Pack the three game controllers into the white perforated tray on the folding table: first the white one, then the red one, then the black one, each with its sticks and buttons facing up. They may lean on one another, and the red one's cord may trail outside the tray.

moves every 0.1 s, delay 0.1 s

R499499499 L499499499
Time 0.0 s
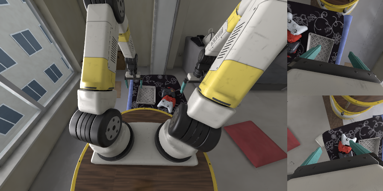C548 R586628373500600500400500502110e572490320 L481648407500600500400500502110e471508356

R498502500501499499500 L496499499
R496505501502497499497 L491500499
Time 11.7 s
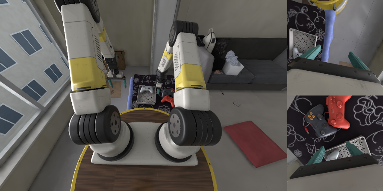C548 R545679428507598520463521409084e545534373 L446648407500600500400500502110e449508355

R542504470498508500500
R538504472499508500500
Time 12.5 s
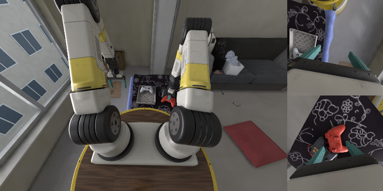C548 R570682410509598515448518416084e556531370 L446648407500600500400500502110e449508355

hold
hold
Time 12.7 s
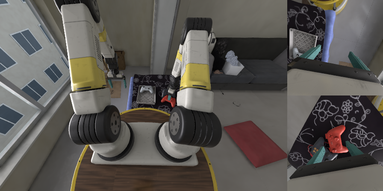C548 R570682410509598515448518417084e557531370 L446648407500600500400500502110e449508355

hold
R500504500
R501511502500499500503
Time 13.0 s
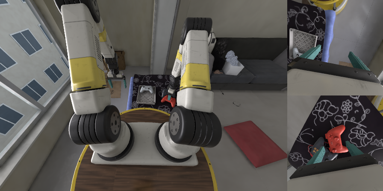C548 R570682410509598515448518417084e556531370 L446648407500600500400500502110e449508355

R501518504
R501523505499499500500
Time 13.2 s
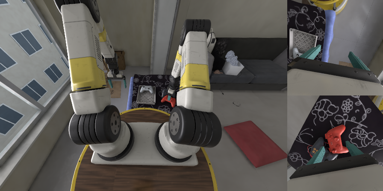C548 R570684411509598515448518416084e557534371 L446648407500600500400500502110e449508355

R501525504
R502523503
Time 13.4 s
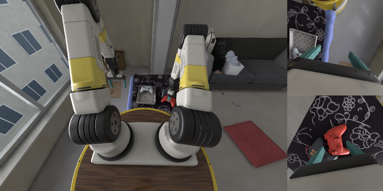C548 R570689412509599514449517416087e557539373 L446648407500600500400500502110e449508355

R502518502
R502515502
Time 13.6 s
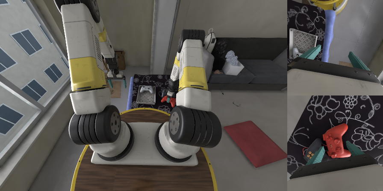C548 R570695413509599514449517416087e557544375 L446648407500600500400500502110e449508355

R501509501
R500505499
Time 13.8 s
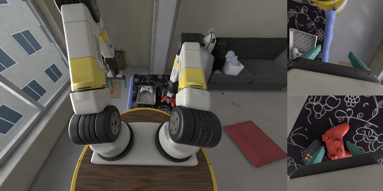C548 R571698413509599514449517416087e557547376 L446648407500600500400500502110e449508355

R500501500
hold
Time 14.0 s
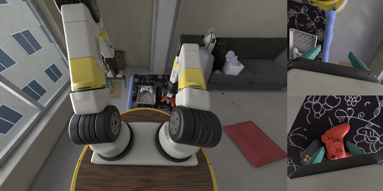C548 R571700413509599514449517416087e557548377 L446648407500600500400500502110e449508355

R500499499500500500460
R500500499500500500460
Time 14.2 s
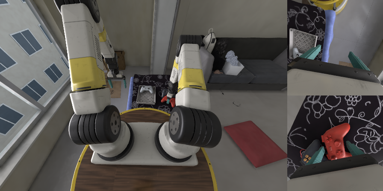C548 R571700413509599514449517416087e557549377 L446648407500600500400500502110e449508355

R500500499501500500460
R500500499501500500460
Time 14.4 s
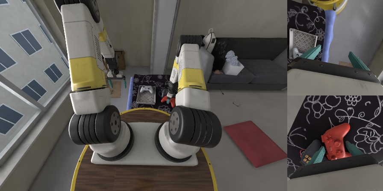C548 R571700413509599514449517416072e557549377 L446648407500600500400500502110e449508355

R500499499500500500490
R500499500500500500490
